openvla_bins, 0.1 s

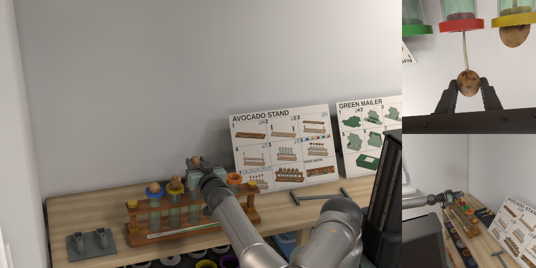R -17 85 1467, -33 -43 84, -95 12 -31, 35. Base. Camera 985, 3 -89 -45

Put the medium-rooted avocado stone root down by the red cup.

128 132 130 128 128 128 72 128 128 128
